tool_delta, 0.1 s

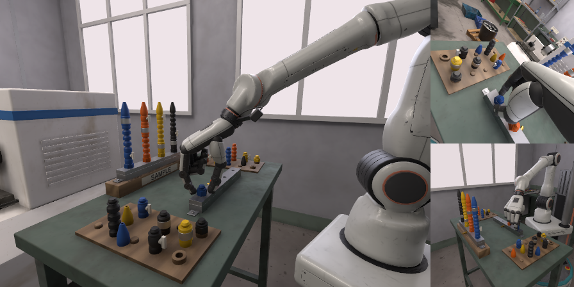R -35 232 538, 0 100 0, -100 0 -7, 14, tips 20 41 176, 23 90 177, 10 62 99, -14 58 89, -31 58 79. Base. Camera 1108, 0 20 98, 100 -1 0

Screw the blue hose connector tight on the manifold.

R500500500500500500494t484506500i515495500m500500499r500500500l500500500
